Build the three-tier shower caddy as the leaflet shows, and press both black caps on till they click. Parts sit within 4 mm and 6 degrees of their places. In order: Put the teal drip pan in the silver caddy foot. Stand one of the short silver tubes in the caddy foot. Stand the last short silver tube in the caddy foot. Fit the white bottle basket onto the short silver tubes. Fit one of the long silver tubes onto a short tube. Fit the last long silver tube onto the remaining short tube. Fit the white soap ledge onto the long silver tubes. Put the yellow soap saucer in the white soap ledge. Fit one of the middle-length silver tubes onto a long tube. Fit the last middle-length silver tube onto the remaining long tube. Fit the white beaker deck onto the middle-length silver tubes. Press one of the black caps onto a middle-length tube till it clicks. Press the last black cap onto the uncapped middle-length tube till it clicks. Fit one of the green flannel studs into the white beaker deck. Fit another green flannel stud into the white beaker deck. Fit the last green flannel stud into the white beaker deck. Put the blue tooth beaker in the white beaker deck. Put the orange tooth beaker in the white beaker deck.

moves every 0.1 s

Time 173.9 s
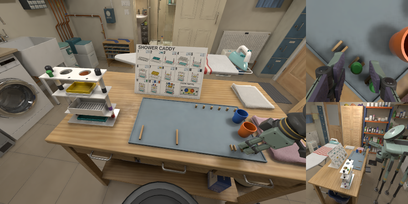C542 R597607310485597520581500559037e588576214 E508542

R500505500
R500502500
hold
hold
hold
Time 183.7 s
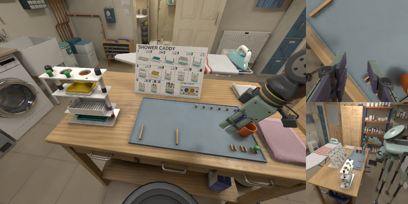C542 R573583316482597518573501568035e589559222 E508542

R550517489500505499500e496508484
R550519489500505500500e499514491
R547520490499505499500e500513494
R542520491500504499500e500510496
R533518493500503499500
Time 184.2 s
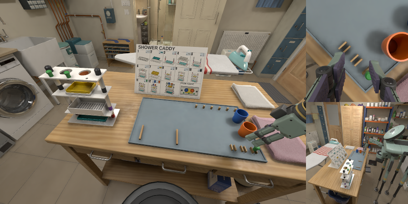C542 R599593311484597519579501562036e588565216 E508542

R525516495500503499500
R514511498
R507507499
R503505500
hold
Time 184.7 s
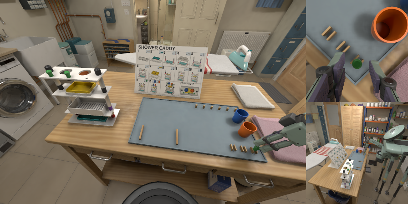C542 R607599309485597520580500560036e589568216 E508542

hold
R499500500
hold
hold
R500504500
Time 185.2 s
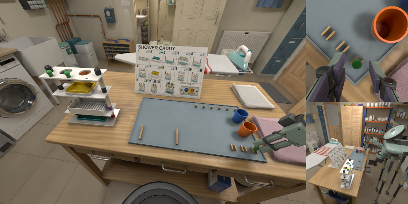C542 R606599309485597520580500560036e589568216 E508542

R500509500
R500515500
R500518500e499509496
R500516500e499505497
R500511500500500500475
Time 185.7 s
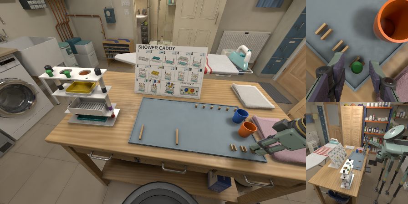C542 R606607309485597520580500560036e588572214 E508542

R500505500
R500503500
hold
hold
hold
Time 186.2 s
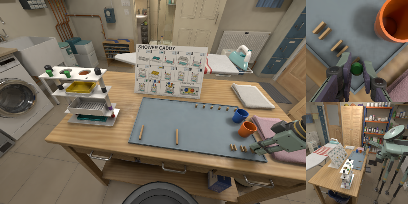C542 R606608309485597520580500560016e588573214 E508542

R500500500500500500493
R500500500500500500493
hold
hold
R500496501
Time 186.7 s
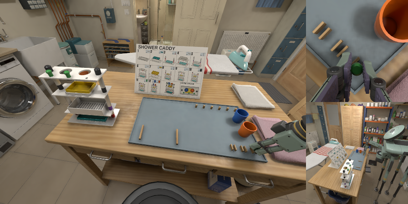C542 R606608309485597520580500560015e588573214 E508542

R500490501
R498482500
R494475501
R482471504500498500500e500482504
R469471508500495500500e500481505
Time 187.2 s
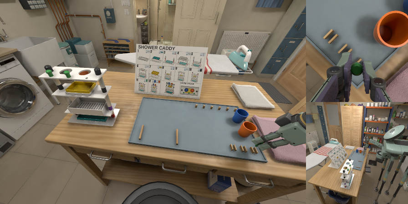C542 R603598310485597520579500561015e588567216 E508542

R458473510500493500500e501484508
R453477511500493501500e502487511
R452481512500493501500e502487512
R451482512500493501500e502486514
R449482512500492501500e502484517
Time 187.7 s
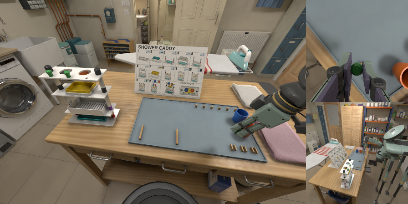C542 R578585316483597517571500570015e589559221 E508542

R451482511500493501500e502484519
R451481512500493501500e502483522
R450481512500492501500e502484525
R450482512500492501500e500481527
R451482512500493501500e498479529
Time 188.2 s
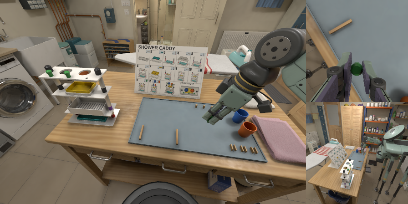C542 R551575322481597514560500580015e590549233 E508542

R450481512500493501500e497479531
R451482512501493501500e495479532
R451482512501493501500e496486539
R450481512500492501500e496491547
R451482513500492501500e494495553
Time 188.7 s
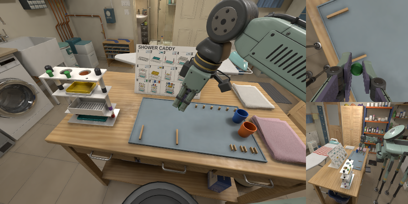C542 R524565328479597512549500587015e587539254 E508542

R451482512500493501500e490494552
R450482512501493500500e485494554
R450482512501493500500e481493553
R451482512500493501500e477494553
R451482511500493501500e473494550
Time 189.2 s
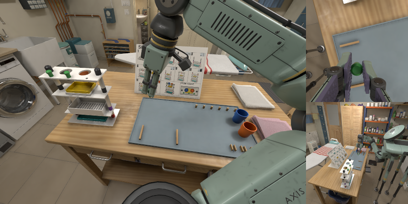C542 R497555335477597508537501593015e578535283 E508542

R450482511500493501500e467495550
R450482512501493500500e463494547
R451482512501493500500e461491540
R451482512501493501500e457494540
R450482511500492501500
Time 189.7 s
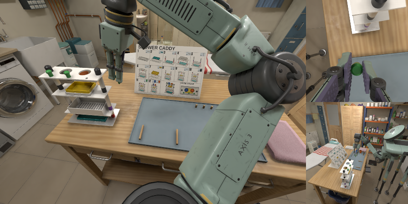C542 R470545341476597505524501597015e557531307 E508542

R451483512500493501500
R455485511501494500500e455493524
R458488510501494500500e457500523
R465494509501495501500
R473499507501496501500
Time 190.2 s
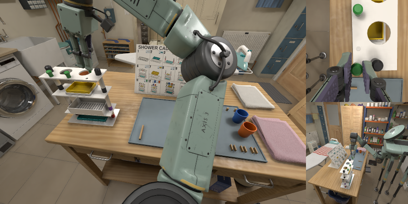C542 R447538346476597502512501599015e533528320 E508542

R484502503
R492505502
R497504501500499500500
R500502500
hold
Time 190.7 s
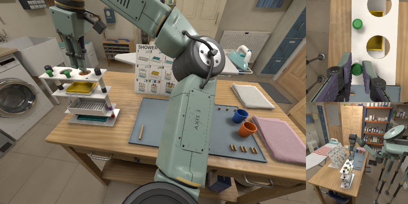C542 R442540348475597502509500600015e529529322 E508542

hold
R500500500
hold
R500501500
R500504500
R500507500
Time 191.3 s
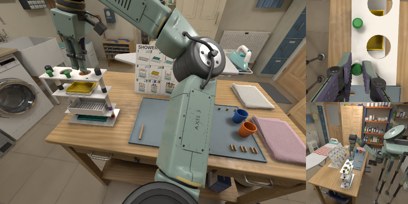C542 R442541348475597502509500600015e529529322 E508542

R499509500
R499509500
R500509500
R500507500
R500507500
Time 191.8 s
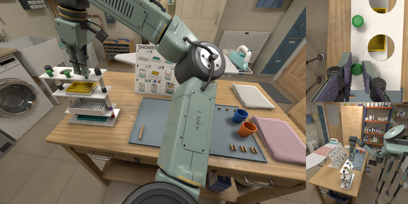C542 R442545347475597502509500600015e531532323 E508542

R500507500
R500506500
R500505500500500500513e503500498
R500503500
R500502500
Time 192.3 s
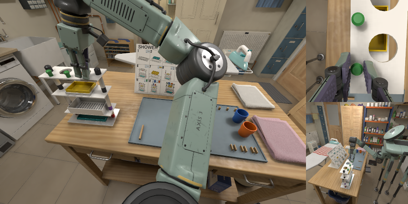C542 R442548347475597502509500600023e532533323 E508542

hold
hold
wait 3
R500496500
R501491500
R503483500
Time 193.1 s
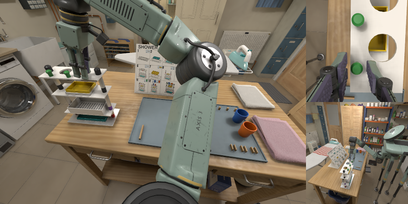C542 R442546347475597502509500600029e532532323 E508542

R508478500500502501500
R523484500500505501500e517494490
R539494500500508501500e533501487
R549503500500509501500e543509485
R551508500500509502500e545514483
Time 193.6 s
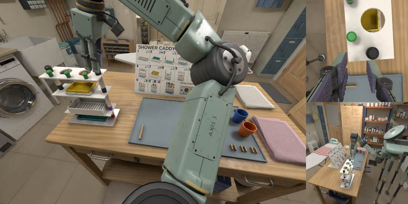C542 R457541347474596505520500598029e543532318 E508542

R552511500500509502500e545517481
R551512500500509501507e542518479
R551514501500510501500e539518477
R550515501500510501500e537520476
R550514500500509501500e534518473
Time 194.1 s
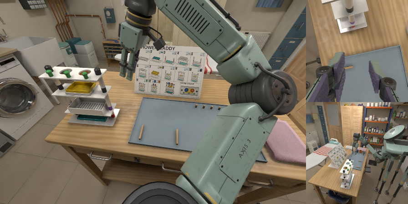C542 R485548348472595511537500593036e566542306 E508542

R551514500500509501508e535510462
R552515500500510501500e532509460
R551514500501510501500e528507458
R551515500501509501500e525507456
R550514500500509501508e520510462
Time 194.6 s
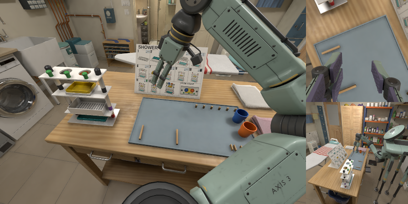C542 R512556348471594517553500585044e583548284 E508542

R552514500500510501500e518509460
R551515501501510501500e515506459
R551515500501510500500e512508464
R551515500501509500508e510514472
R551514501501509501500e509518475
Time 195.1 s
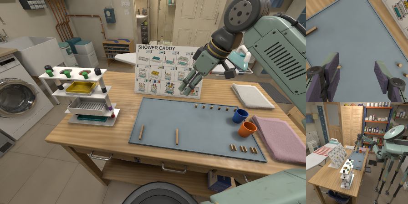C542 R540564348473593524567501574055e591554265 E508542

R552514500501510501500e507516477
R552515500501510501500e506516478
R550514500502510500500e505516479
R550515500502510500500e504515482
R551515500501510500511e502511484
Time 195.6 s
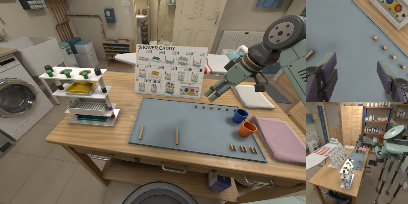C542 R568572348476592531579501561060e594563253 E508542

R551515501501510500500e502511488
R551516501501510500500e501511489
R549517500502509500500e501509489
R548519500502509500500
R545520500502509500500
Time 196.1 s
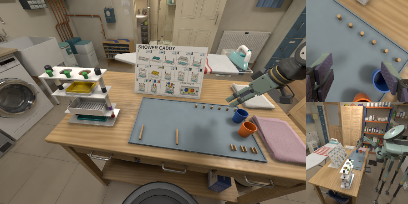C542 R595581348480591537589501546071e595569248 E508542

R539521500501508500500
R529520500501506500500
R519518501501504500500e500506495
R510514501e500503496
R504508500e500503498
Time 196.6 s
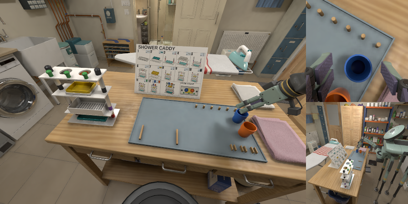C542 R609591348483590540593501537071e595574246 E508542

R501505500e500505499
hold
hold
hold
R500504500
